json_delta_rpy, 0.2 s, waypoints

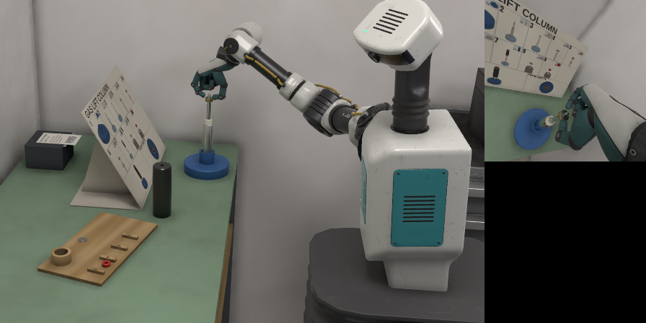R 454 -708 1022, 0 1 -100, 90 -44 0, 14, tips 17 27 107, 17 67 108, 6 45 69, -10 41 61, -21 40 56. Base. Camera 282 1217 1692, 3 -91 -41, -100 -6 5

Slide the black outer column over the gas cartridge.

{"arm": {"position": {"x": 0.2, "y": -0.1, "z": 11.1}, "grip": 0.20, "thumb": {"thumb_x": -0.5, "thumb_y": -4.0, "thumb_z": -0.5}, "index": {"index_x": -1.0, "index_y": 3.7, "index_z": -0.9}, "middle": {"middle_x": 0.0, "middle_y": -0.7, "middle_z": 3.8}, "ring": {"ring_x": -0.1, "ring_y": -0.4, "ring_z": 1.0}, "little": {"little_x": 0.7, "little_y": -0.3, "little_z": 1.8}}}
